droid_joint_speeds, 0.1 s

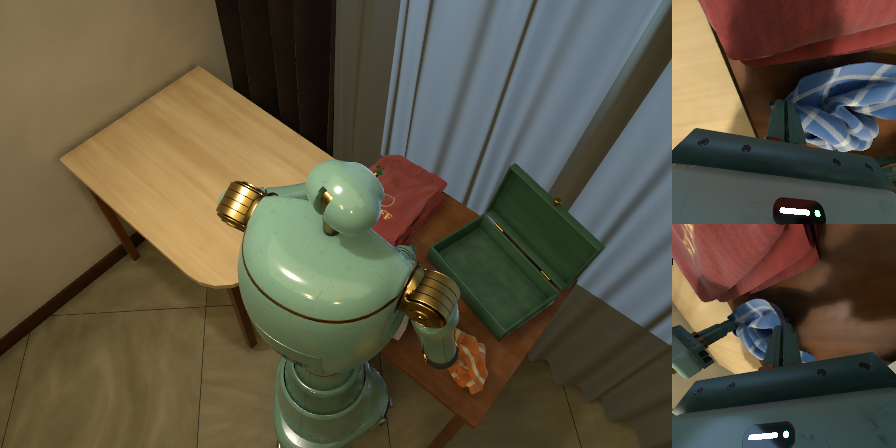R joints 4 17 -46 104 45 -67 83, 316 14 70, 24 56 -79, -27 -74 -61, 2. L joints 25 32 -51 97 70 -106 45, 370 193 59, 0 0 -100, -57 -82 0, 2. Torso joints 453. Base. Camera -495 -286 1615, 48 25 -84, 49 -87 2

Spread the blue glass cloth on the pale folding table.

[0.26, 0.10, -0.16, 0.14, 0.28, -0.35, -0.26, 1.00, 0.08, 0.09, -0.01, 0.22, 0.20, -0.17, -0.12, 1.00, 0.000, 0.000, 0.000, 0.00]
